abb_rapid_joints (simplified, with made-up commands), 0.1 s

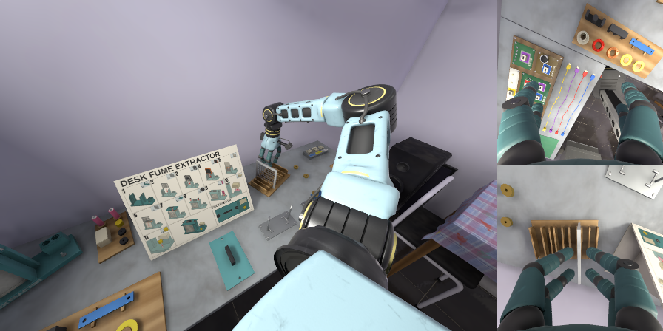R joints -10 109 -14 83 -67 69 80, 389 -585 168, 0 0 -100, 5 100 0, 17, tips 19 -17 131, 19 16 131, -19 16 131, -19 -16 131. L joints -6 112 20 107 116 -96 114, 396 386 343, 0 0 -100, 0 -100 0, 112, tips 19 66 131, 19 -66 131, -19 -66 131, -19 66 131. Torso joints 741. Base. Head -52 40. Camera 105 -68 631, 47 -60 -65, -79 -62 0
T_ROB_R: MoveAbsJ [-9.7,109.0,-14.5,82.8,-66.8,69.2,80.4], v10, fine, tool0;
T_ROB_R: g_MoveTo 16.8;
T_ROB_R: Set_thumb [18.6,-16.7,130.9];
T_ROB_R: Set_index [18.6,16.3,131.0];
T_ROB_R: Set_middle [-18.6,16.0,131.2];
T_ROB_R: Set_ring [-18.6,-16.4,131.1];
T_ROB_L: MoveAbsJ [-5.9,112.4,20.5,107.3,115.6,-95.9,113.9], v10, fine, tool0;
T_ROB_L: g_MoveTo 111.7;
T_ROB_L: Set_thumb [18.6,66.1,131.1];
T_ROB_L: Set_index [18.6,-66.1,131.0];
T_ROB_L: Set_middle [-18.6,-66.2,131.0];
T_ROB_L: Set_ring [-18.6,66.1,131.0];
Set_torso [741.3];
Set_base [0.0,0.0,0.0];
Set_head [-52.0,40.1];

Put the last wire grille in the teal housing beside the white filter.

T_ROB_R: MoveAbsJ [-9.8,108.8,-14.9,82.6,-67.0,68.7,80.5], v40, fine, tool0;
T_ROB_R: g_MoveTo 17.1;
T_ROB_R: Set_thumb [18.6,-16.9,131.5];
T_ROB_R: Set_index [18.6,16.9,131.2];
T_ROB_R: Set_middle [-18.6,16.3,131.3];
T_ROB_R: Set_ring [-18.6,-16.7,131.2];
T_ROB_L: MoveAbsJ [-5.9,112.5,20.5,107.3,115.6,-95.9,113.9], v10, fine, tool0;
Set_head [-51.9,40.1];
